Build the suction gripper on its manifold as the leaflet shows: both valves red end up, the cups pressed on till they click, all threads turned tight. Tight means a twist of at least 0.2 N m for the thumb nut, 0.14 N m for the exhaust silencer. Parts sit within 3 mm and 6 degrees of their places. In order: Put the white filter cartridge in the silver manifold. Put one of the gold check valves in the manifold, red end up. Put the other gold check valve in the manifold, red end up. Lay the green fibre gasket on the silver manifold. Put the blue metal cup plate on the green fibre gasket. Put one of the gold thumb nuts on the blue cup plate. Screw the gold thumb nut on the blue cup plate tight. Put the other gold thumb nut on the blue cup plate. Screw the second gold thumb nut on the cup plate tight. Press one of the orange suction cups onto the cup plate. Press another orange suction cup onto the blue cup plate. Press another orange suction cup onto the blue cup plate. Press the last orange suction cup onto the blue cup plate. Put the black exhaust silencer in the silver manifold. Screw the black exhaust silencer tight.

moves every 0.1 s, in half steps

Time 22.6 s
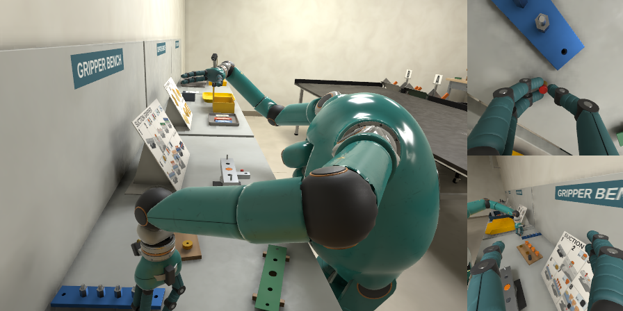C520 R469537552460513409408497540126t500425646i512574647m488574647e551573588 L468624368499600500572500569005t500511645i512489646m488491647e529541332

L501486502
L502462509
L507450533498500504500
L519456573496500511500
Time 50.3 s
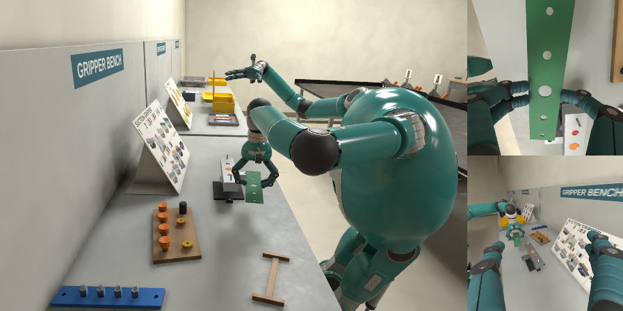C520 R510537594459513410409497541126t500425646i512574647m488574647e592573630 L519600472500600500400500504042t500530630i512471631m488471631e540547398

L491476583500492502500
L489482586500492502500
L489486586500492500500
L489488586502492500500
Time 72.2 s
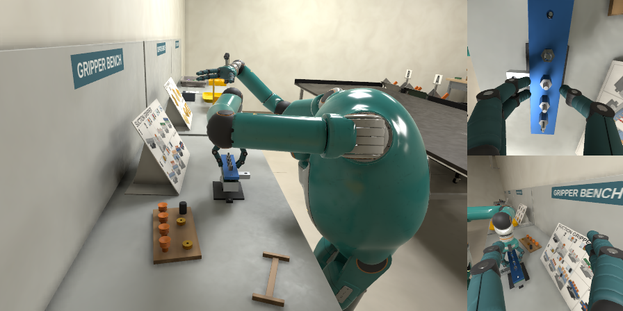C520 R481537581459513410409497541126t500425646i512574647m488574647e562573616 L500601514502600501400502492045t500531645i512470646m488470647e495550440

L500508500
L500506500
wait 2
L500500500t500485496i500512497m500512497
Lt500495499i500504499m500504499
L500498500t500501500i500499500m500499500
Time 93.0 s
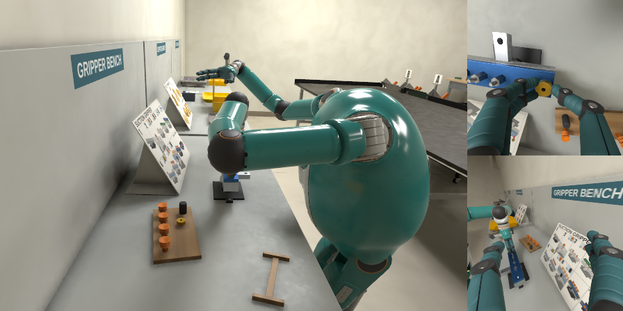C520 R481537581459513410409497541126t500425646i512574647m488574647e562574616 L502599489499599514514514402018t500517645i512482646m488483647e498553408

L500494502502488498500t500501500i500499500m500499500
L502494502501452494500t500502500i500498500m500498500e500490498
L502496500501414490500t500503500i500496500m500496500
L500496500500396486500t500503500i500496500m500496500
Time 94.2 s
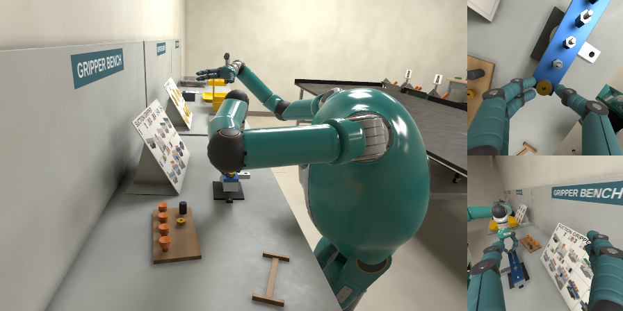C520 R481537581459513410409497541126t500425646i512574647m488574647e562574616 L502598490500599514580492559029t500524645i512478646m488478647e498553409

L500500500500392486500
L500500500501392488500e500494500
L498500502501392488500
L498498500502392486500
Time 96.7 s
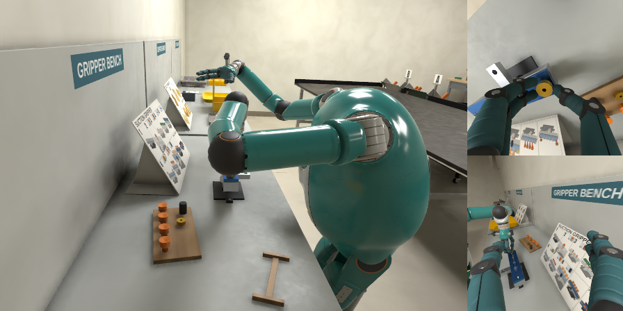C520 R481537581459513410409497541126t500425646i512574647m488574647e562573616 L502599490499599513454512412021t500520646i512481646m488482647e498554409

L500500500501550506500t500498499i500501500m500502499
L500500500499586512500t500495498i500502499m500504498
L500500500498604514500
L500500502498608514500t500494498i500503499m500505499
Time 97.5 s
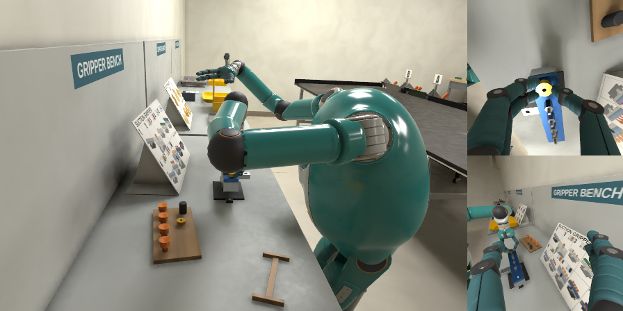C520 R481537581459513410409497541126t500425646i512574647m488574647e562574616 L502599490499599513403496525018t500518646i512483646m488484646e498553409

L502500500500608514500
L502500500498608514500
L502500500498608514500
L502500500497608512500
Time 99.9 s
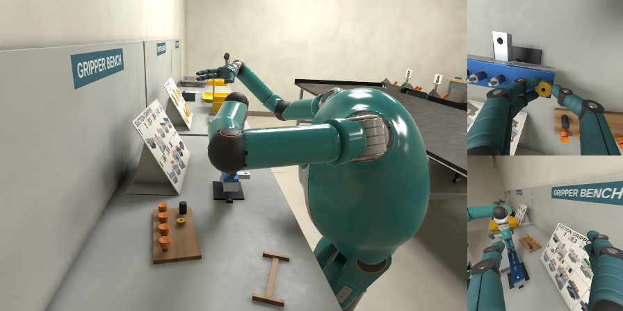C520 R481537581459513410409497541126t500425646i512574647m488574647e562573616 L502599489499599513515513402017t500517645i512483646m488483647e498552408

hold
L500496500500496500500t500496499i500503499m500504499
L500494502500488498500t500499500i500501500m500501500
L500492502501452494500t500501500i500499500m500499500
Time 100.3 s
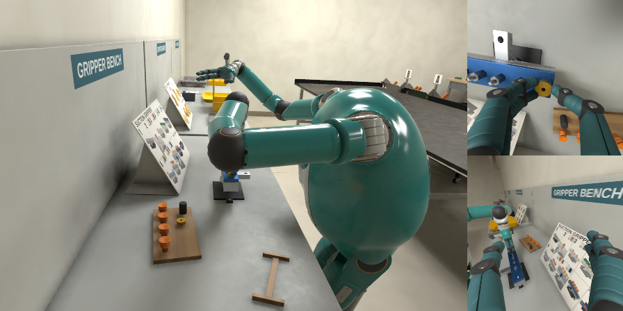C520 R481537581459513410409497541126t500425646i512574647m488574647e562573616 L502599489499599513518513403018t500517645i512482646m488482647e498552408

L500494502503414490500t500502500i500498500m500498500e500490498
L502496500503396488500t500502500i500496500m500496500
L502498500503394488500t500502500i500496500
L500498502500392486500i500498500
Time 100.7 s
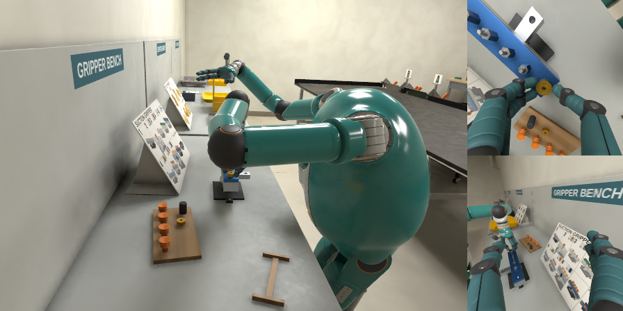C520 R481537581459513410409497541126t500425646i512574647m488574647e562574616 L502598490499599514578510438024t500520645i512479646m488479647e498551408

L500500502500392486500t500502500i500499500m500498500
L500500502503392488500t500502500i500499500
L500500500503392488500t500502500m500499499
L500500500500392486500
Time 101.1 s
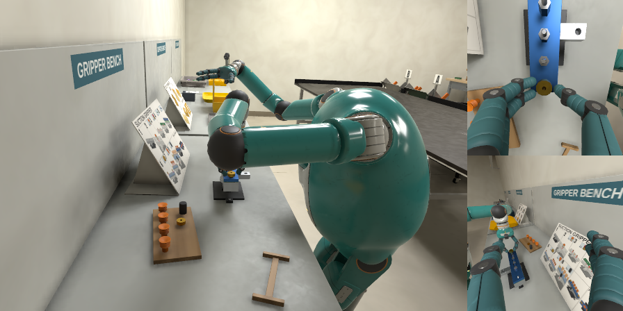C520 R481537581459513410409497541126t500425646i512574647m488574647e562573616 L502598490499599514599499513028t500523645i512478646m488478647e498551408

L500500500500392486500t500501500
L500500500501392488500
L498500500503392488500e500494500
L498500502503394488500
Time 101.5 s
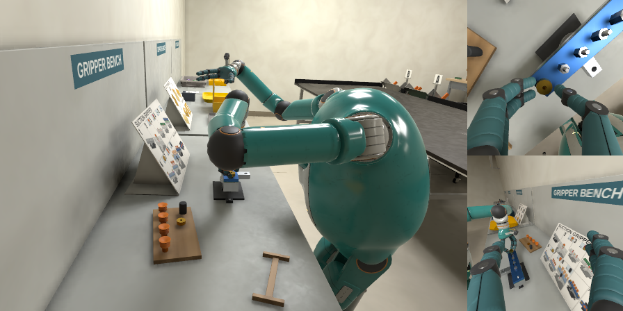C520 R481537581459513410409497541126t500425646i512574647m488574647e562574616 L502598490499599513559490580029t500523645i512478646m488477646e498551409

L498498500502394486500
L500498500500392486500
L500500500500392486500
L500500500501392488500
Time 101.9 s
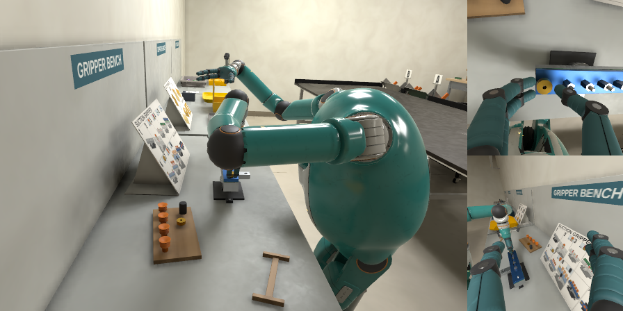C520 R481537581459513410409497541126t500425646i512574647m488574647e562574616 L502598490499599513482487598029t500524645i512478646m488477646e498551409

L498500500501392488500
L498500500503392488500
L498502498502392486500
L500502498502392486500e502496498
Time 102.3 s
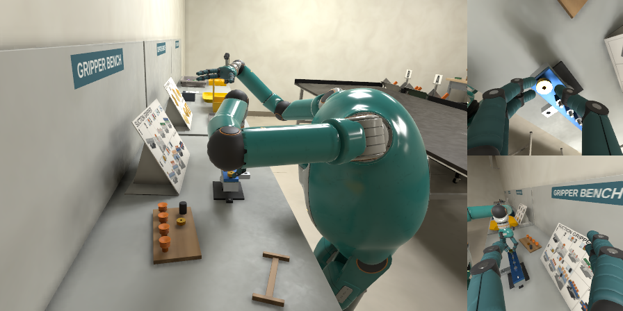C520 R481537581459513410409497541126t500425646i512574647m488574647e562574616 L502598490499599514416492554029t500524645i512478646m488477646e498552409

L500502498500392486500
L500502500501394488500
L500504500501392488500
L500504498502392486500
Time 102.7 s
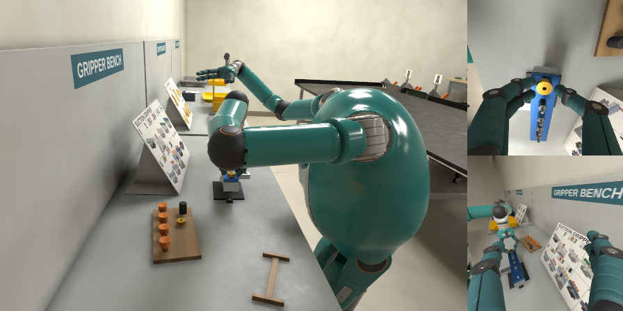C520 R481537581459513410409497541126t500425646i512574647m488574647e562574616 L502598490499599513403502478029t500524645i512478646m488477646e498552409

L502502498502392486500
L502502498500392486500
L500504500501400488500
L500504500501438492500
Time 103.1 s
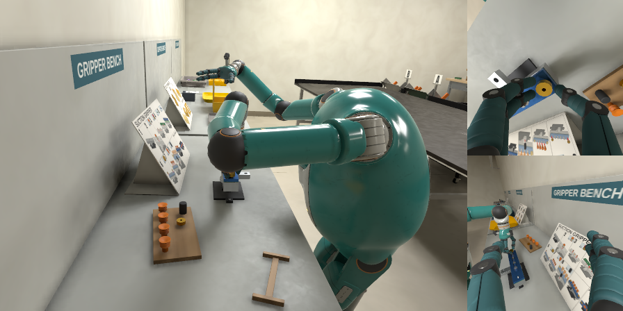C520 R481537581459513410409497541126t500425646i512574647m488574647e562573616 L502599489499599513447511416029t500524645i512478646m488477646e498553408

L500500500500478498500
L500498500500496500500
hold
Lt500496500i500504500m500504500
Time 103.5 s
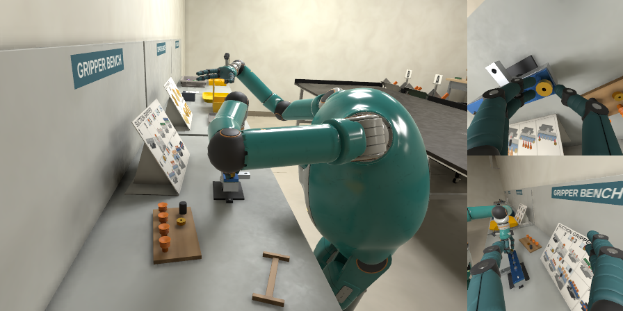C520 R481537581459513410409497541126t500425646i512574647m488574647e562573616 L502599490499599513456512411029t500523645i512478646m488477646e498553408

L502502500500502500500t500495500
L502502500500504500500i500504500m500504500
L500500500500508500500t500496500i500504500m500504500
L500500502500516502500t500498499i500501500m500501500
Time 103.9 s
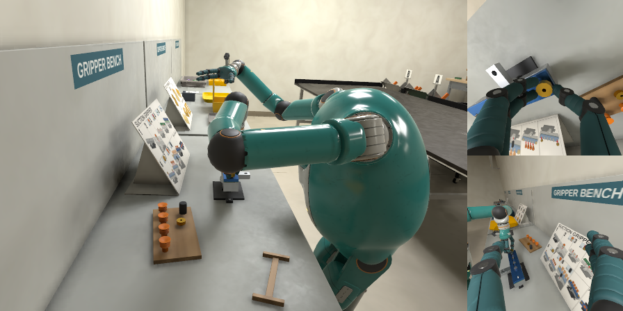C520 R481537581459513410409497541126t500425646i512574647m488574647e562573616 L502599489499599514452512413020t500519646i512482646m488482647e498553408

L500500502501548506500t500495498i500503499m500503499
L500500502499586510500t500497498i500501499m500502499
L498500500499604512500t500495498i500502499m500503499e500492498
L500498502500606514500
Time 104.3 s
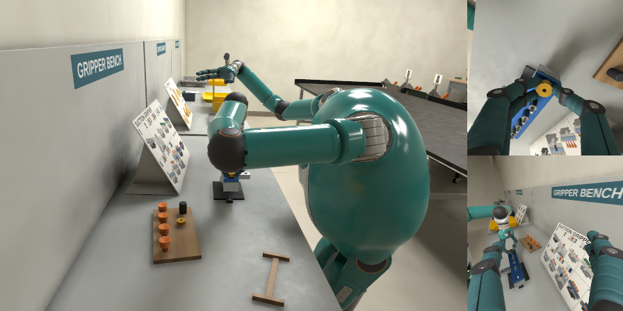C520 R481537581459513410409497541126t500425646i512574647m488574647e562574616 L502599490500599514410506457019t500519645i512484646m488482646e498552408

L500498502500606514500t500494499i500502500
L500500502500608514500i500503499m500504499
L500500502500608514500t500492498
L502500502500608514500t500491497i500504499m500505499
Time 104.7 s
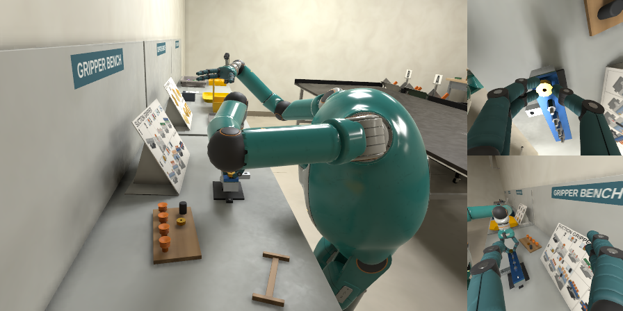C520 R481537581459513410409497541126t500425646i512574647m488574647e562573616 L502599490500599514406495535018t500518646i512484645m488483646e498552408

L502500502500608514500i500504499
L502498502500608514500t500490496i500505499
L502498502500606514500
L504500502500606514500
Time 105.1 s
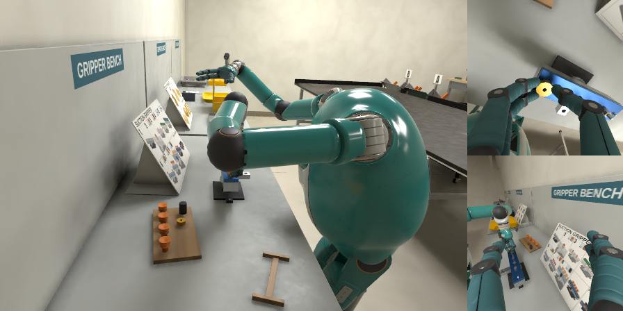C520 R481537581459513410409497541126t500425646i512574647m488574647e562574616 L502599490500599514460487591017t500518645i512484646m488484646e498552408

L504500502500608514500
L504500500500608514500
L504500500500608514500
L504500500500608514500
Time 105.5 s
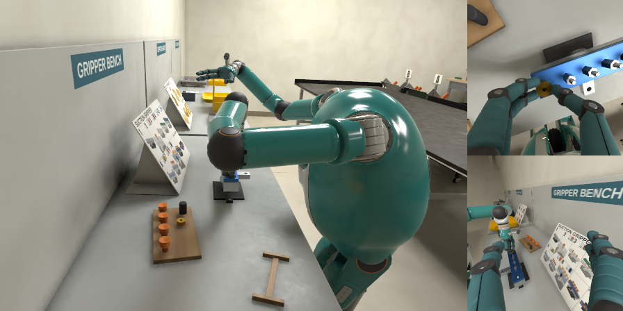C520 R481537581459513410409497541126t500425646i512574647m488574647e562573616 L502599490500599514539487591017t500518645i512484646m488484646e498552409

L504500500500608514500
L504500498500608514500
L502500498500608514500e502492496
L502500498500608514500
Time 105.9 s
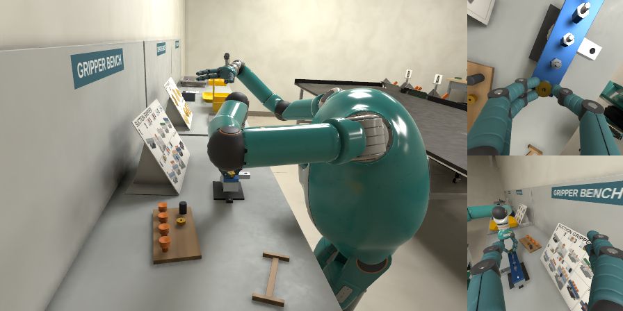C520 R481537581459513410409497541126t500425646i512574647m488574647e562573616 L502599490499599514593496535017t500517645i512484646m488483646e498552408

L502500498500606514500
L500500498500606514500t500492497i500507497m500506498
L500500498500608514500
L500500498498608514500t500496499i500505498m500504499
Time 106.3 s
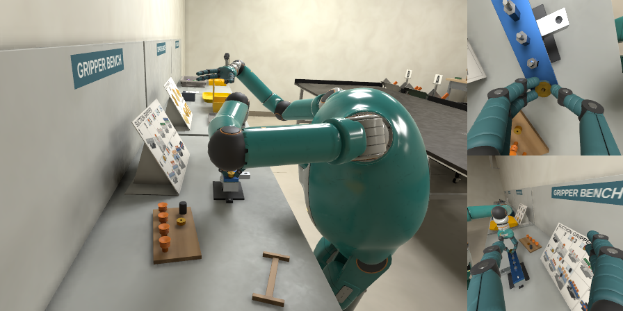C520 R481537581459513410409497541126t500425646i512574647m488574647e562573616 L503599490499599514591507458017t500517645i512483646m488483646e498551408

L500498498498608514500t500495498i500506497
L498498500500608514500t500496499i500506498
L498500500500606514500
L498500500499600512500i500505498
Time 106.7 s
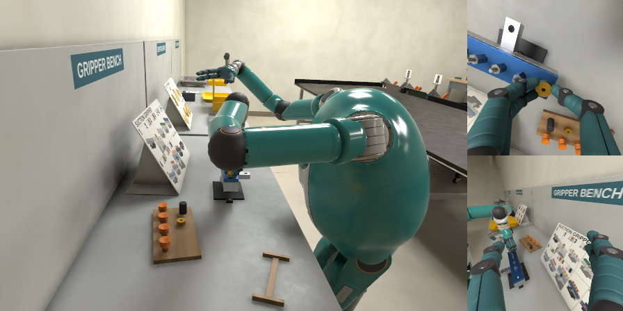C520 R481537581459513410409497541126t500425646i512574647m488574647e562573616 L502599489499599514533513407017t500517645i512483646m488482647e498551408

L500500500499564508500
hold
hold
hold
L500496502t500498499i500503499m500502499
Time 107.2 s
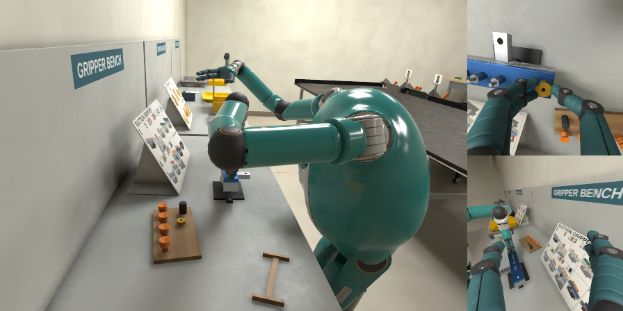C520 R481537581459513410409497541126t500425646i512574647m488574647e562573616 L502599489499599514515514402017t500517645i512483646m488482647e498551408

L500494502502490498500t500501500i500501500m500501500
L500494502501454494500t500501500i500498500m500498500
L502496500501416490500t500502500i500497500m500497500
L502496500501398488500t500503500i500495500m500495500
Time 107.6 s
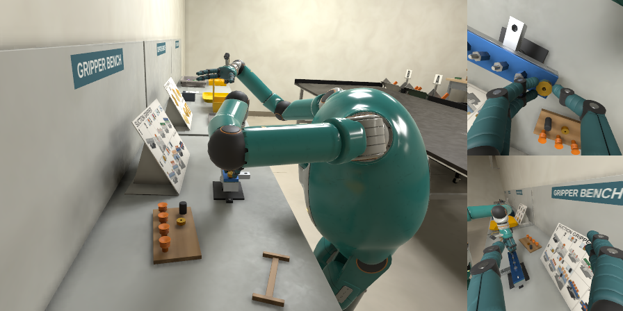C520 R481537581459513410409497541126t500425646i512574647m488574647e562573616 L503598490499599514554512417022t500520645i512482646m488480647e498551408

L500498500502396486500
L500498502502396486500t500502500m500498500e500494500
L500500502500396486500t500502500i500498500
L500500500500396486500
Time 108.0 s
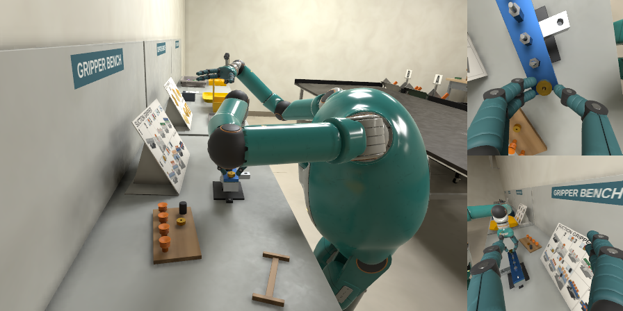C520 R481537581459513410409497541126t500425646i512574647m488574647e562573616 L502598490500599514598503479028t500523645i512478646m488477647e498550408

L500500500500396486500
L500500500501396488500
L500500502501396488500
L500500502500396486500
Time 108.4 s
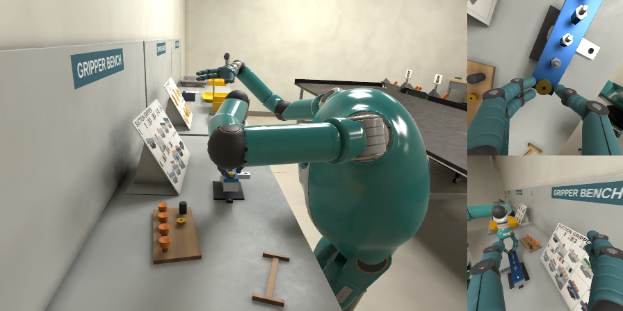C520 R481537581459513410409497541126t500425646i512574647m488574647e562573616 L502598490499599514584493553029t500523645i512478646m488477647e498551408

L500500500502394486500
L498500500503394488500e500494498
L498500500501396488500
L500498500500396486500
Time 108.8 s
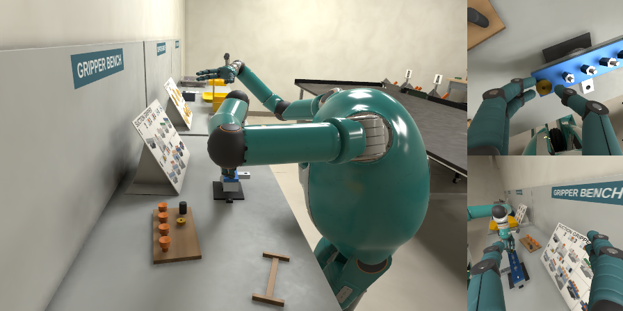C520 R481537581459513410409497541126t500425646i512574647m488574647e562574616 L502598490499599514521486597029t500523645i512478646m488477647e498550408

L500500500500396486500
L498500500500396486500
L498500500500396486500
L500500500500396486500
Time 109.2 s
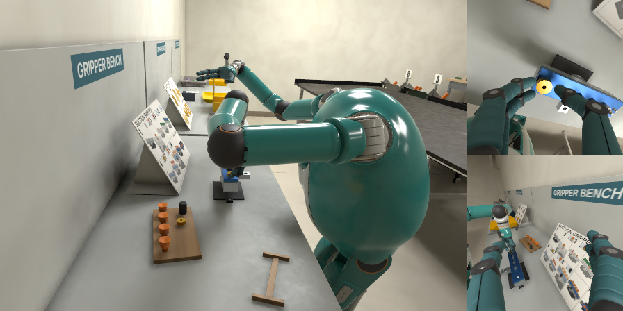C520 R481537581459513410409497541126t500425646i512574647m488574647e562574616 L502598490500599514446488583029t500523645i512478646m488477647e498550409

L500502498501396488500
L500502498501396488500e502494496
L500502498502396486500
L500502500502396486500
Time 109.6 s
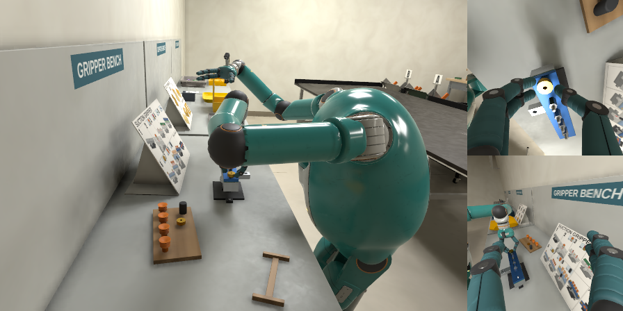C520 R481537581459513410409497541126t500425646i512574647m488574647e562573616 L502598490500599514402496522029t500523645i512478646m488477647e498550408

L500504500500396486500
L500502500501396488500
L500502498501394488500
L500504498500394486500
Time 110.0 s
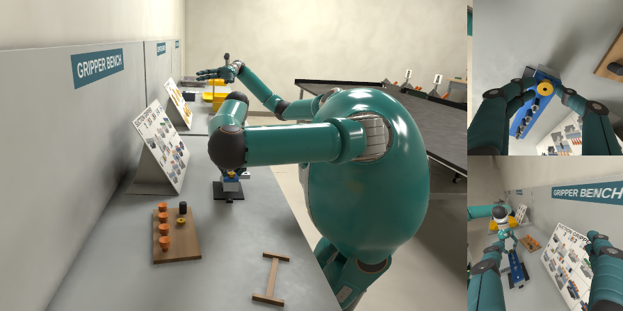C520 R481537581459513410409497541126t500425646i512574647m488574647e562573616 L502599490499599514416507447029t500523645i512478646m488477647e498551408

L500504498500402486500
L500502500501440492500
L500500500502478498500
hold
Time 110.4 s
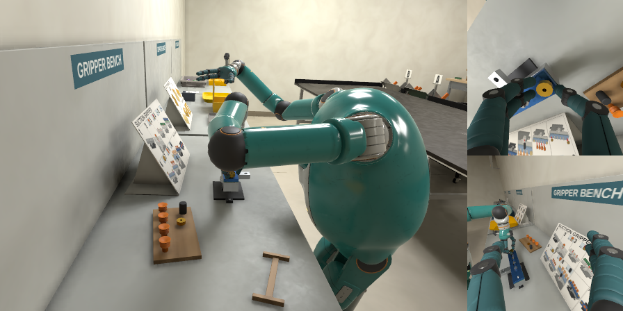C520 R481537581459513410409497541126t500425646i512574647m488574647e562573616 L502599490499599514441511420029t500523645i512478646m488477647e498551408

hold
L500498500498504500500t500496500i500503500m500505499
L500498500498506500500i500504500
L500498500500506500500t500496500m500505500
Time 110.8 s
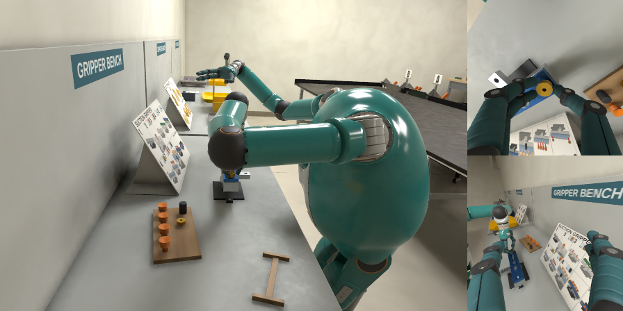C520 R481537581459513410409497541126t500425646i512574647m488574647e562573616 L502599490499599514439510421023t500520645i512480646m488481646e498551408

L500500500500514502500t500496500i500504500m500504500
L498500500499548506500t500499500i500500501m500501500e500492500
L498500502497584512500t500496499i500502500m500503499
L500500502497600512500m500502499
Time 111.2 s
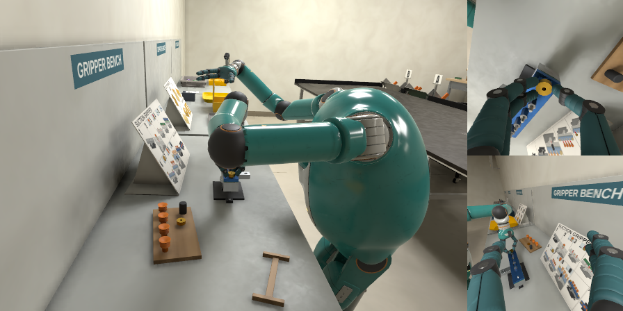C520 R481537581459513410409497541126t500425646i512574647m488574647e562573616 L502599490499599513411505454020t500519646i512482647m488482646e498550408

L502500502499604512500i500502499
L500500502499604512500t500495498i500502499m500502499
L500500502499604512500t500494498i500503499m500503499
L502500502499604512500i500502499
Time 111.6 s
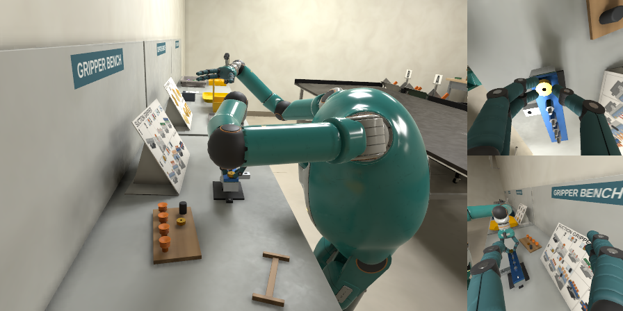C520 R481537581459513410409497541126t500425646i512574647m488574647e562573616 L502599490500599513404496529020t500519645i512482646m488483646e498551408

L502500502500604514500t500493498i500504499m500504499
L502500502500604514500t500492497m500504499
L502500500498604514500t500491497i500505499m500505499
L502500500497604512500t500490497
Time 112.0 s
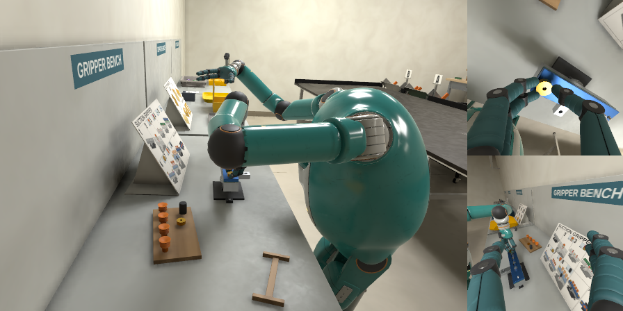C520 R481537581459513410409497541126t500425646i512574647m488574647e562573616 L502599490499599513453488587018t500519645i512482646m488484646e498551409

L502500500499604512500t500491497m500503499
L502500500499604512500t500493497
L502502498500604514500t500494498m500502500
L502502498500604514500
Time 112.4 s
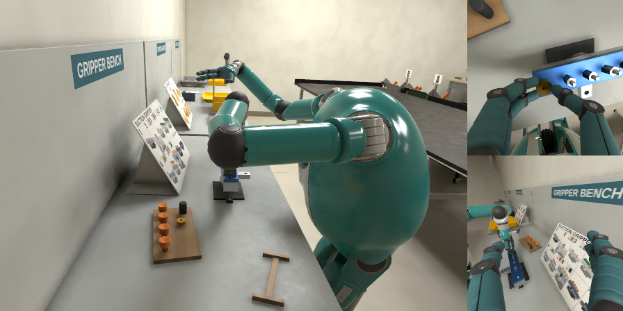C520 R481537581459513410409497541126t500425646i512574647m488574647e562573616 L502599490499599514529487595018t500518645i512482647m488484646e498551409

L500500500497604512500t500493498
L500500500497604512500t500492497i500506498m500503499
L500502498499604512500t500493498e500494498
L500502498499604512500t500494498m500503499
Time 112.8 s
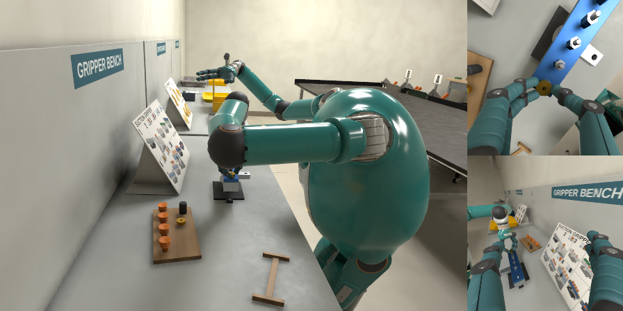C520 R481537581459513410409497541126t500425646i512574647m488574647e562573616 L502599490499599513588494548018t500518645i512482647m488484646e498550408

L500500498500604514500
L500500500500604514500
L500502500499604512500
L500502500497604512500
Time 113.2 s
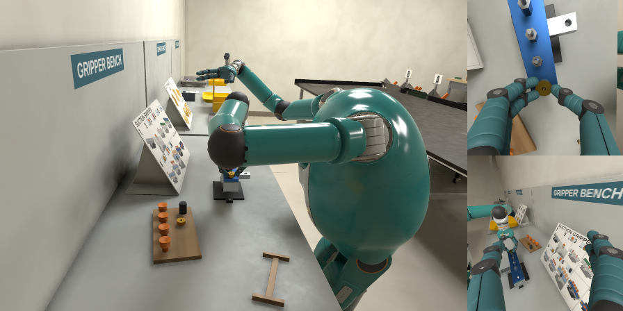C520 R481537581459513410409497541126t500425646i512574647m488574647e562573616 L502599490499599513596504473018t500517645i512482647m488484646e498550408

L500500500497604512500
L500500500499604512500t500494498i500507498m500504499
L500500500499604512500t500493497i500508497m500505498
L500502500500604514500t500494498i500507498
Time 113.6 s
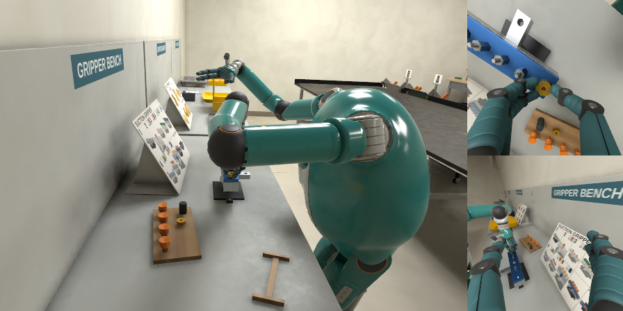C520 R481537581459513410409497541126t500425646i512574647m488574647e562573616 L502599489499599513549512414017t500517644i512482647m488483646e498551408

L500502500499598512500t500495499i500506498m500504499
L500500500499562508500t500494498m500505498
Li500507497
L502500502500504500500t500493497m500506498
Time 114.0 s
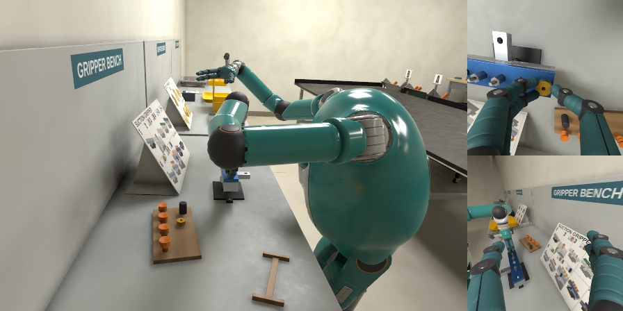C520 R481537581459513410409497541126t500425646i512574647m488574647e562573616 L502599489499599513514513402017t500517645i512483646m488484646e498551408

hold
hold
L502498502500498500500t500494498i500505499m500504499
L502496502500490498500t500498500i500502500m500501500
L502494502501456494500t500501500i500499500m500499500
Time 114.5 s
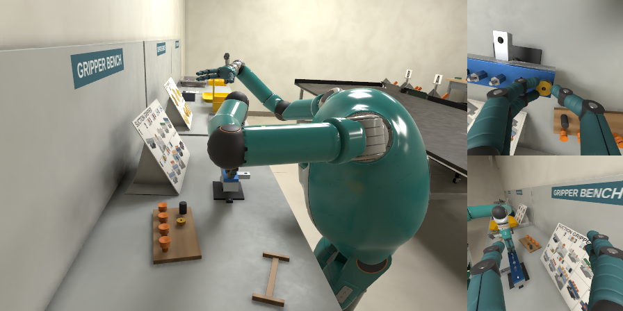C520 R481537581459513410409497541126t500425646i512574647m488574647e562574616 L502599489499599513517513402017t500517645i512483646m488484646e498551408

L502496502503420490500t500502500i500498500m500498500e500492498
L502498502503402490500t500503500i500496500m500497500
L500498502501400488500i500496500m500497500
L500498502501400488500t500502500m500497500
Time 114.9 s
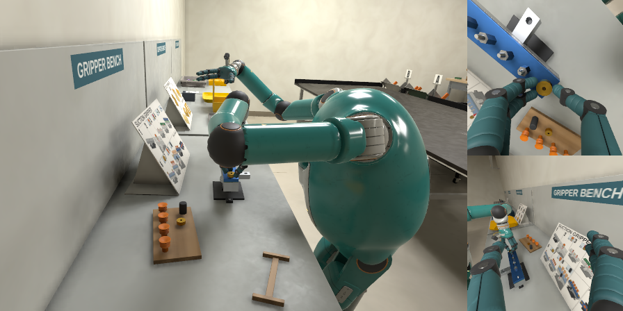C520 R481537581459513410409497541126t500425646i512574647m488574647e562574616 L502598490499599513574510434024t500521645i512480646m488480647e498549408

L500500502501400488500
L500502500501400488500t500502500i500499500m500498500
L498502500503400488500t500502500i500499500
L498502500503400488500i500499500m500499500
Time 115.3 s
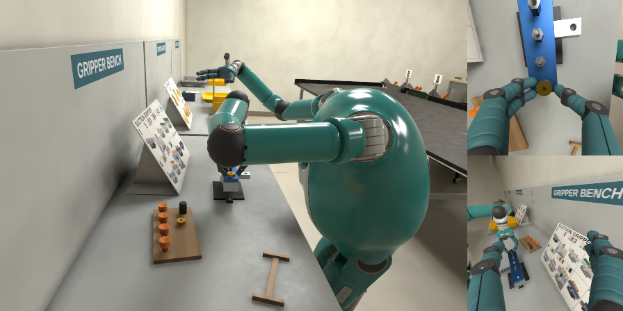C520 R481537581459513410409497541126t500425646i512574647m488574647e562574616 L502598490499599513600501502027t500523645i512478646m488478647e498550409

L500502502501400488500
L500504502495398489500e497492512
L498504502491398489500i500499500
L498502502489400491500
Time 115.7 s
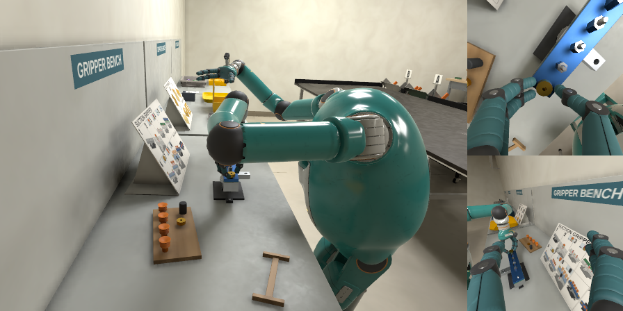C520 R481537581459513410409497541126t500425646i512574647m488574647e562573616 L502599490499600510571494570029t500523645i512478646m488478647e497549411

L500504502489400493500
L498502502490398497500
L498502502490406499500
L498500502492440499500
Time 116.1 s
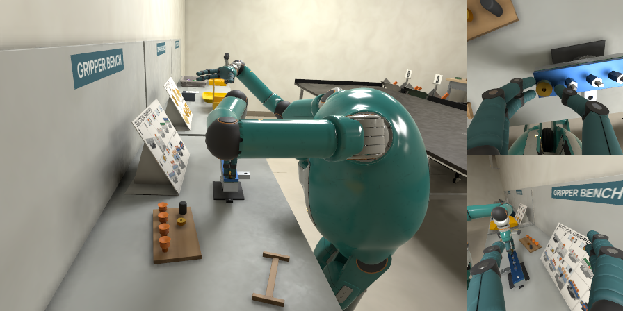C520 R481537581459513410409497541126t500425646i512574647m488574647e562573616 L502600491500600501506499600029t500523645i512477646m488478647e496548416

L500500502
Lt500503501
hold
Lt500498501i500503500m500504500
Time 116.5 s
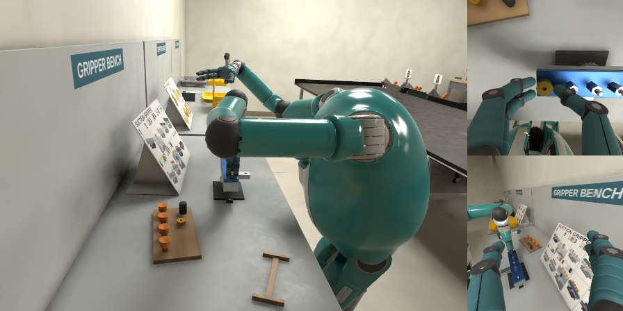C520 R481537581459513410409497541126t500425646i512574647m488574647e562573616 L502599490500600499497501600028t500522645i512477646m488478647e496548417

L498504502t500497501i500504500m500505500
L496504502500502500500t500496500m500505500
L498502500500504500500t500495500i500504500m500505500
L498502500500508500500t500501500i500504500m500501500
